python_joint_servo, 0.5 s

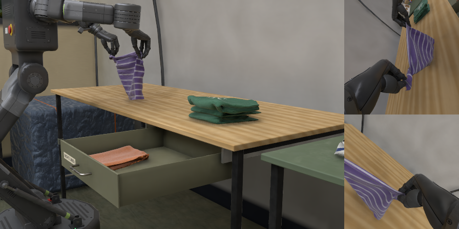R joints 79 52 -79 126 47 -73 69, 459 -140 1009, 10 10 -99, 98 15 11, 0, tips 14 43 124, 22 52 126, 3 48 126, -13 47 122, -28 49 110. L joints 102 60 -107 124 63 -39 15, 450 150 1009, 32 4 -95, -51 85 -13, 0, tips 15 -42 124, 23 -52 126, 4 -45 125, -13 -47 122, -28 -49 109. Torso joints 323. Base. Camera -439 -1795 1062, 54 83 -18, 84 -55 0
right.servo_j([1.379, 0.914, -1.373, 2.194, 0.820, -1.276, 1.202])
right.gripper.move(0.000)
right.move_thumb(0.014, 0.043, 0.124)
right.move_index(0.022, 0.052, 0.126)
right.move_middle(0.003, 0.048, 0.126)
right.move_ring(-0.013, 0.047, 0.122)
right.move_little(-0.028, 0.049, 0.110)
left.servo_j([1.780, 1.044, -1.862, 2.169, 1.097, -0.684, 0.265])
left.gripper.move(0.000)
left.move_thumb(0.015, -0.042, 0.124)
left.move_index(0.023, -0.052, 0.126)
left.move_middle(0.004, -0.045, 0.125)
left.move_ring(-0.013, -0.047, 0.122)
left.move_little(-0.028, -0.049, 0.109)
torso.move(0.323)
base.move(0.000, 0.000, 0.000)

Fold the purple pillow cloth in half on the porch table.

right.servo_j([1.336, 0.843, -1.396, 2.031, 0.777, -1.218, 1.155])
right.move_thumb(0.022, 0.084, 0.098)
right.move_index(0.018, 0.024, 0.111)
right.move_middle(0.006, 0.035, 0.118)
left.servo_j([1.687, 0.972, -1.859, 2.043, 0.984, -0.628, 0.299])
left.move_thumb(0.022, -0.083, 0.098)
left.move_index(0.018, -0.024, 0.112)
left.move_middle(0.006, -0.035, 0.118)
